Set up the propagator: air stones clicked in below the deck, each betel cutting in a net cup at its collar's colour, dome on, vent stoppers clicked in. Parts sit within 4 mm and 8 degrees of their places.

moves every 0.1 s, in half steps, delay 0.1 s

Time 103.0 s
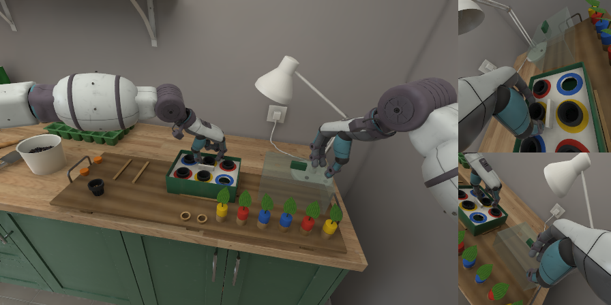C534 R574585368499600500479500598025t521535653i534581654m509581654e622574246 L495617408499599511407503463026t521474653i522409654m509445578e363558356

Lt502503500
hold
hold
L488478496498498499500t501503500i500499500
L470458491498494499500t501505501i500498500
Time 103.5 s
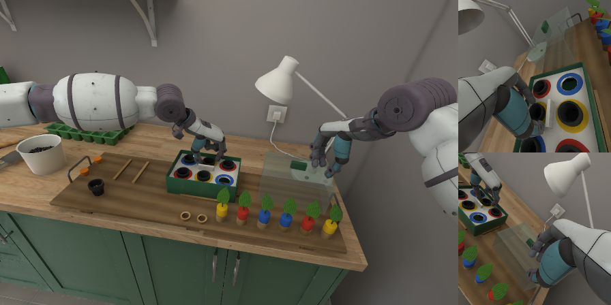C534 R574585368499600500479500598025t521535653i534581654m509581654e622574246 L494616408499599511407503463028t522476653i522410654m509445578e363557355

L436454479500484497500t500504500m500501504e439468472
L407472469498476496500t499501500i500498500m500500507e410474458
L388482465497472498500m500500507e398482450
L383490464497472498500t499499500m500500508e399494446
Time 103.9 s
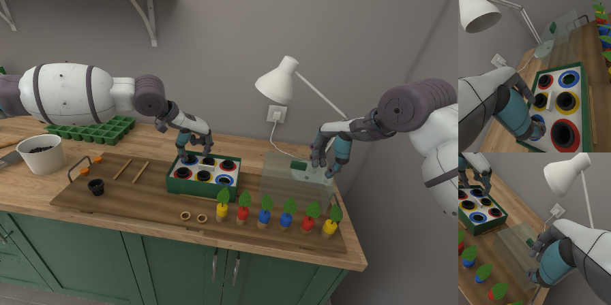C534 R574585368499600500479500598025t521535653i534581654m509581654e622574246 L477608402500600510414505449032t522479653i522407654m509445585e346552348

L385494465497472498500i500499500m500500507e398500440
L388494465496474499500m500500505e405500438
L388492465496474499500m500500503e408500433
L386494464496472499500e410508429
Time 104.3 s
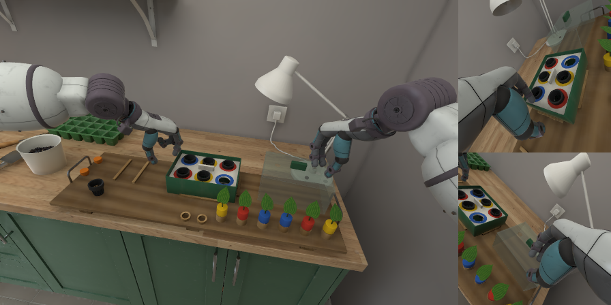C534 R574585368499600500479500598025t521535653i534581654m509581654e622574246 L454607395500600508425505434032t521478653i522406654m509445592e326552334

L385494465496472499500e414508424
L385492465496472499500e419508421
L386494464496472499500e421518417
L386492464497472498500e423522411
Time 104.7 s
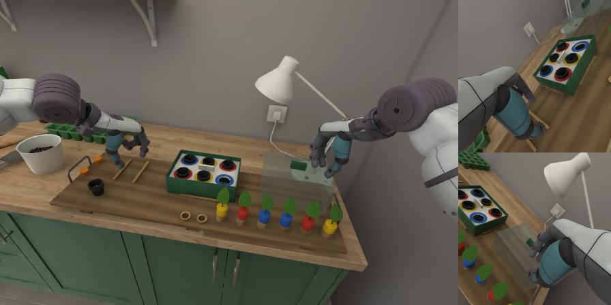C534 R574585368499600500479500598025t521535653i534581654m509581654e622574246 L430606388500600506440505420032t521478653i522406654m509446593e308555318

L385494465496472499500e429524410
L387494466496472499500e439520410
L401496470496476499500
L424496476496482499500
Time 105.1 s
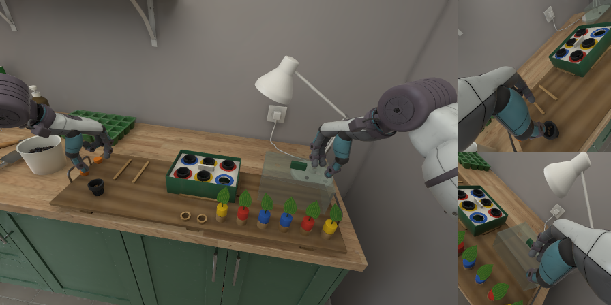C534 R574585368499600500479500598025t521535653i534581654m509581654e622574246 L408604381502600504457505410032t521478653i522406654m509446593e294561299

L458496487497490500500
L484500498
hold
L502500501
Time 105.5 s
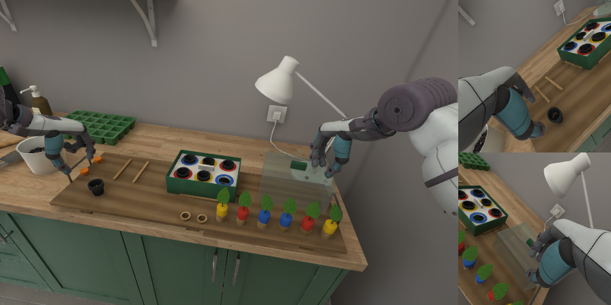C534 R574585368499600500479500598025t521535653i534581654m509581654e622574246 L402604379502600503461504408032t521478653i522406654m509445593e292562294

hold
hold
hold
L498498499
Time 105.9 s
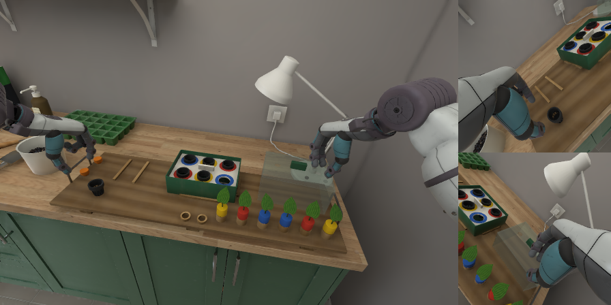C534 R574585368499600500479500598025t521535653i534581654m509581654e622574246 L402604379501600503461503408032t521478653i522406654m509445593e292562294

hold
hold
hold
L509518501
L516538502
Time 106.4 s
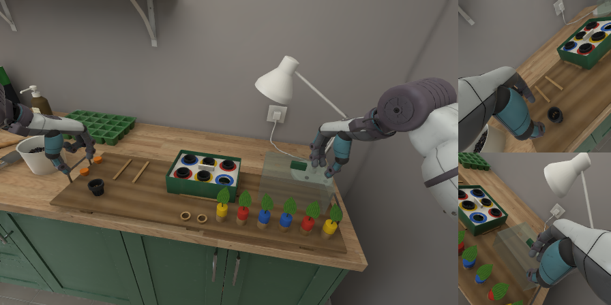C534 R574585368499600500479500598025t521535653i534581654m509581654e622574246 L402604379501600503461504408032t521478653i522406654m509446593e292562295

L523552502
L523554502
L520554502
L516554502e508508516
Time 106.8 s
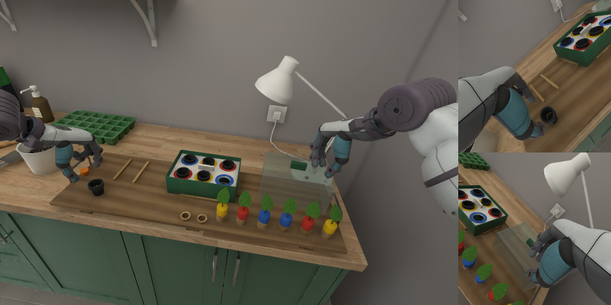C534 R574585368499600500479500598025t521535653i534581654m509581654e622574246 L407614379501600503461503408032t521478653i522406654m509445593e294565299

L510548500e506502509
L506538499t500497500i500501500e502504504
L501524498t500494500i500504500
L502508501
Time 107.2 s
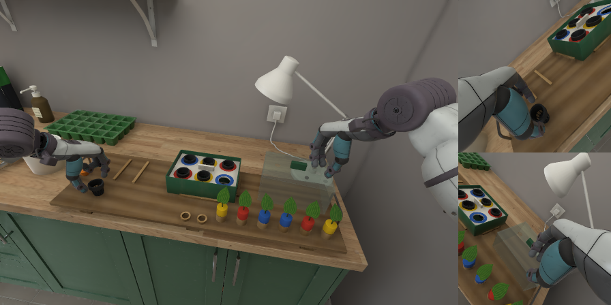C534 R574585368499600500479500598025t521535653i534581654m509581654e622574246 L409623379501600503461503408030t521477654i522407654m509446593e294566300

Lt500495499i500504500
Lt500495500i500504501
Li501504500
Lt500499500i500502500
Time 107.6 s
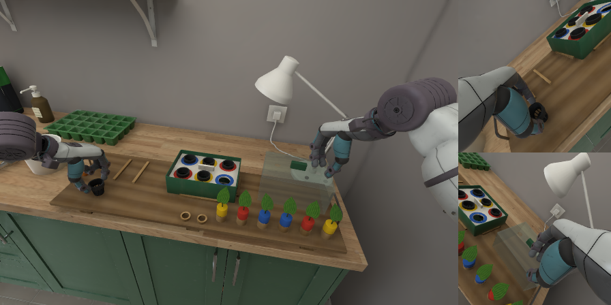C534 R574585368499600500479500598025t521535653i534581654m509581654e622574246 L409624379501600503461503408022t522471653i522411655m509446593e294566300

Lt500496499i500505499m500500497
Lt500494498i500506498m500501496
L500502500t500492498i501508498m500500496
Lm500500496
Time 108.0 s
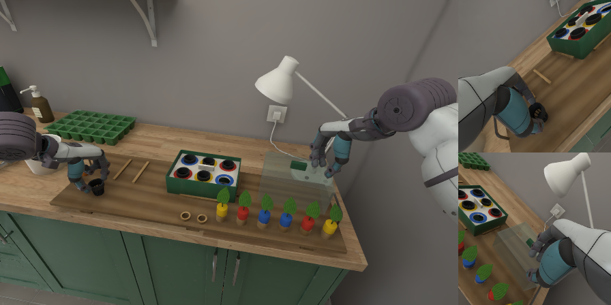C534 R574585368499600500479500598025t521535653i534581654m509581654e622574246 L409624379502600503461503408021t521471653i522412654m509446589e294566300

Li501507499m500500496
Lt501493499m500500496
Lm500500496
hold
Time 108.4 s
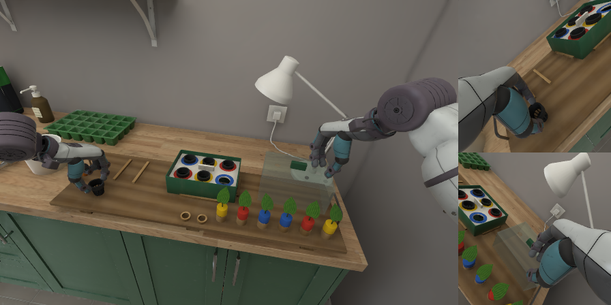C534 R574585368499600500479500598025t521535653i534581654m509581654e622574246 L409624379502600503461503408021t521470653i522412654m509446584e294566300

Lm500500496
L499498502
L500484500
L503462500m500499498
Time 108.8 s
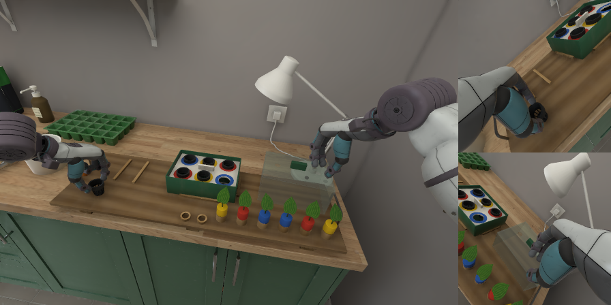C534 R574585368499600500479500598025t521535653i534581654m509581654e622574246 L409624379501600503461503408021t522470653i522412654m509446580e294566300

L516438502500502500500
L537422504500506500500
L563426505500512500500e535456547
L586448507499516502500
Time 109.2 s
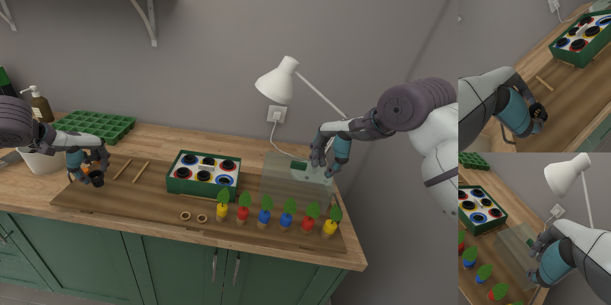C534 R574585368499600500479500598025t521535653i534581654m509581654e622574246 L414611379502600503458504409021t522470653i522412654m509445578e298560305

L605468508499520502500
L611484510500520500500
L611490510501520498500e569472576
L609492508501518498500e576470573
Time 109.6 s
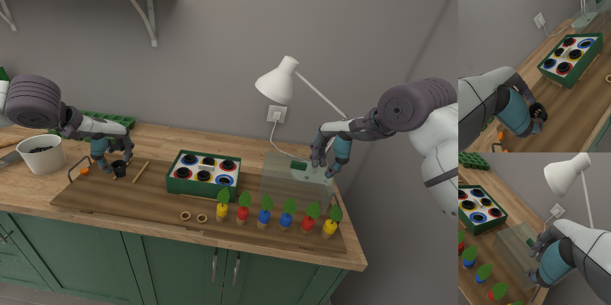C534 R574585368499600500479500598025t521535653i534581654m509581654e622574246 L435605381501600503446503416021t522470653i522412654m509445578e312553322

L610490507501518498500e578474570
L610492507498518499500e582480568
L609492508498520499500e581484562
L609492508501520498500e582488558
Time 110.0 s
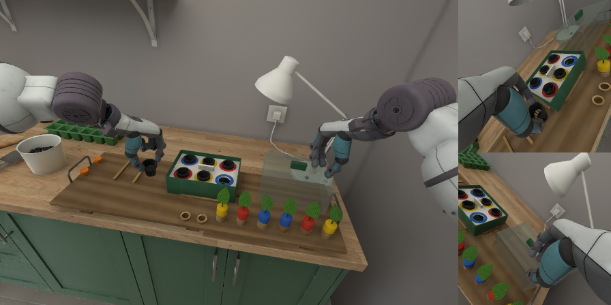C534 R574585368499600500479500598025t521535653i534581654m509581654e622574246 L457603383501600502436502424021t522470653i522412654m509445578e329548336

L609494508501520498500e587486554
L610490507501518498500
L610490507501518498500
L609492508501518498500e592494543
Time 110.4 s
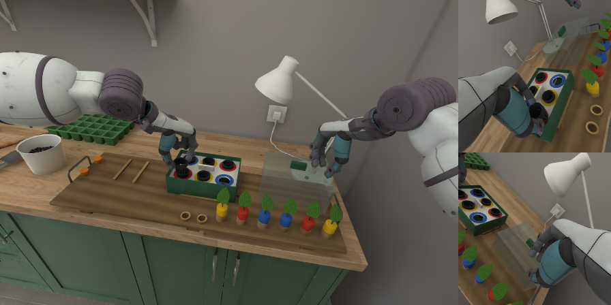C534 R574585368499600500479500598025t521535653i534581654m509581654e622574246 L480601384502600501426502433021t522470653i522412654m509445578e348546347

L609496508501520498500e594498540
L609502508501520498500e594506537
L593518507501516498500e581514530
L567534506501510498500e554518521
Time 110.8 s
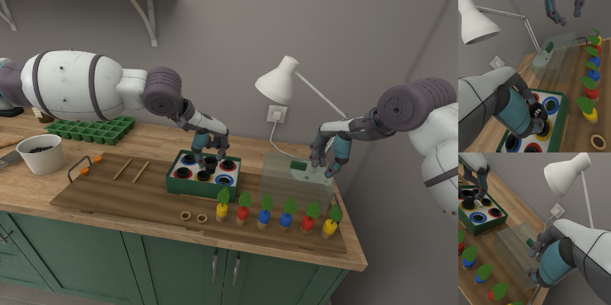C534 R574585368499600500479500598025t521535653i534581654m509581654e622574246 L502601386502600501417502444021t522470653i522412654m509445578e367546354

L535536503
L510522502
hold
hold
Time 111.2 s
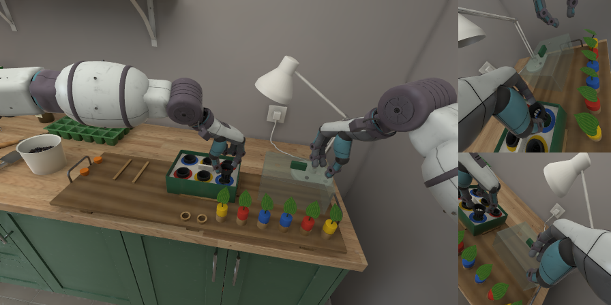C534 R574585368499600500479500598025t521535653i534581654m509581654e622574246 L509606386502600501415503447021t522470653i522412654m509445578e371548356

hold
L498520503495500497500
L494540505489502492500
L491550506487500491500
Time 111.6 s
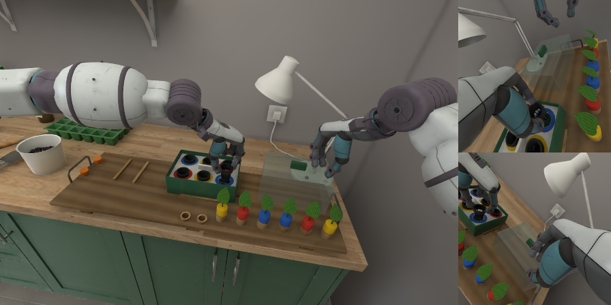C534 R574585368499600500479500598025t521535653i534581654m509581654e622574246 L509609386504600499416503447021t522470653i522412654m509445578e370552356

L493542507489500492500e486532502
L498528503e496518502
L500516500
L500510500
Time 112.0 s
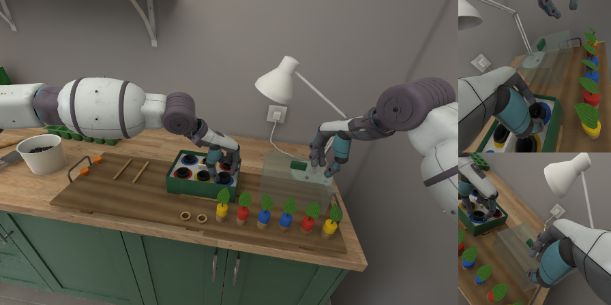C534 R574585368499600500479500598025t521535653i534581654m509581654e622574246 L508616387508599493415503447021t522470653i522412654m509445578e368558357

L497502505t501495499i501505499
Lt500498500i500502500
Lt499500500i500499500
Lt500501500
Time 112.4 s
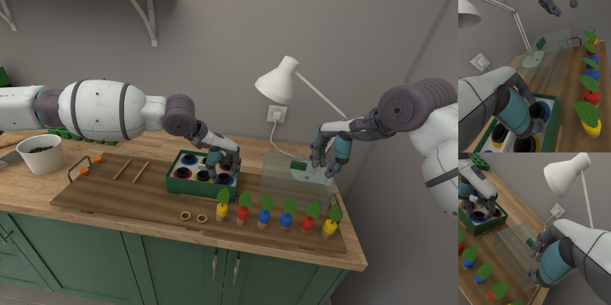C534 R574585368499600500479500598025t521535653i534581654m509581654e622574246 L508617387508599493415503447022t522471653i522412655m509445578e368558357

Li500499500
Lt500501500
Lt500502500i500498500
Lt500503500
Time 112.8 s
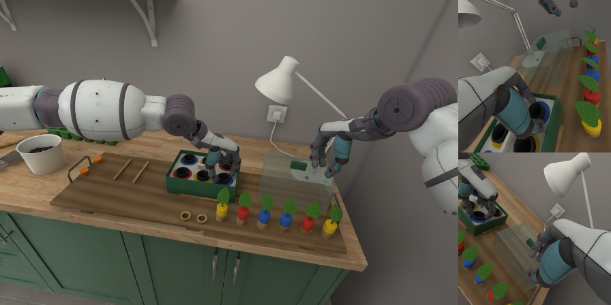C534 R574585368499600500479500598025t521535653i534581654m509581654e622574246 L508617387508599493415503447024t522472653i522410655m509445578e368558357

hold
Li500501500
hold
hold
R502516484500504500500t500496500i500504500m500504500 L490476500500498500500t500501500
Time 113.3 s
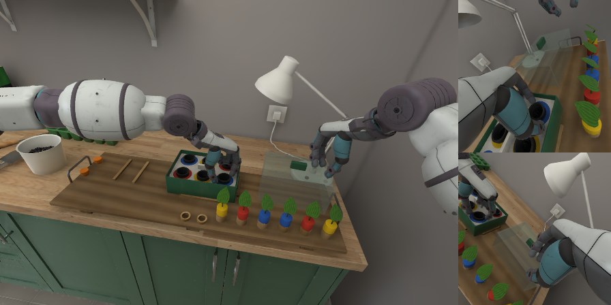C534 R574585368499600500479500598025t521535653i534581654m509581654e622574246 L508617387508599493415503447026t522474653i522410655m509445578e368558357

R501534467500510500500t500492500i500507500m500507500 L476452500500496500500
R504552449501516498500t500492500i500508500m500508500 L441442500502492501500m500501502e447468478
R502556442501520498500 L408452499500488503500t500501500i500499500m500501507e423470467
R502554445500518500500 L386462503500484503500m500502509e407476459
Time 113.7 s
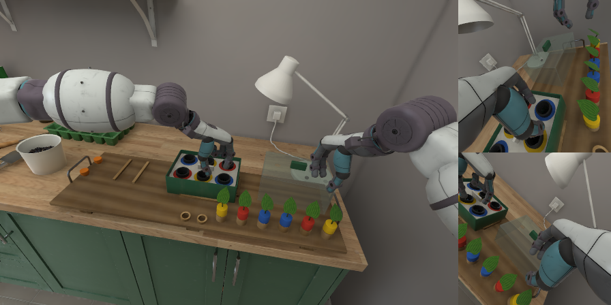C534 R575594359500600500489500599041t521527653i534589654m509589654e624575234 L497608388508600494419503442027t522475653i522410655m509446581e358553353

R498540457500514500500t500499500 L382468505500484503500m500501509e403482454
R499526477499508502500 L383476506499484504500m500500507e407490451
L387476504499484504500e414490449
L386474505501484506500m500499503e414490444
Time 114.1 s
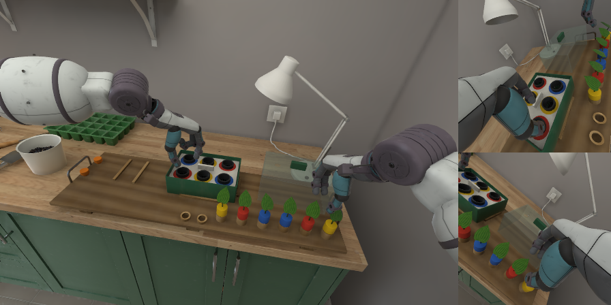C534 R574600354499600500496500600043t521527653i534589654m509590654e624574227 L473601389507600496426502433027t522475653i522409655m509446591e338550343

L384472504501484506500e418492442
L383472503501482506500e424496441
L384472501499482504500e423504439
L384474504499484504500e427504436
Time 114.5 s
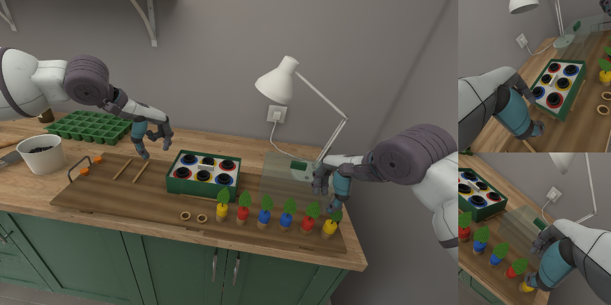C534 R574600354499600500496500600043t521527653i534590654m509590654e624574227 L449595390505600498435502424028t522475653i522409655m509446593e322550330

L384474504499484504500e430504433
L384474504501484506500e437504433
L386474503501484506500e440508433
L386474503501484506500
